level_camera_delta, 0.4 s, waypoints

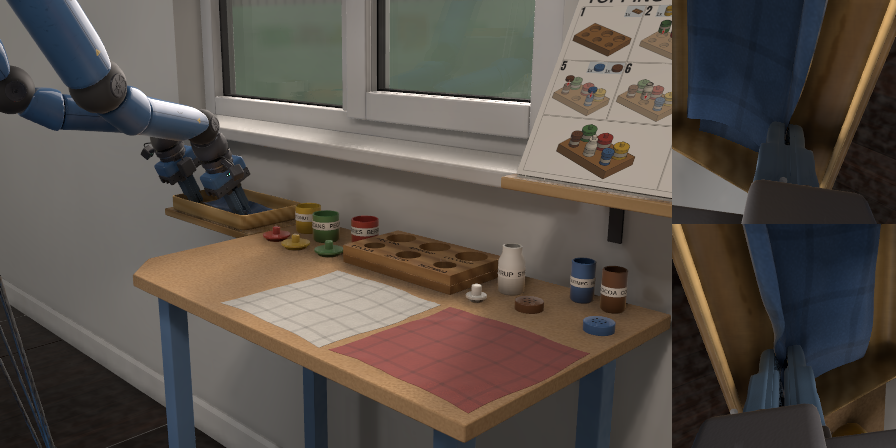R -216 417 1742, 32 90 30, 66 -44 61, 7. L -346 416 1880, 31 90 30, -66 43 -62, 2. Base. Camera 447, 0 25 97, 100 1 0

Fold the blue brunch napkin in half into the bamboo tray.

R498500498495501505499 L494498494490501510498 B500500500
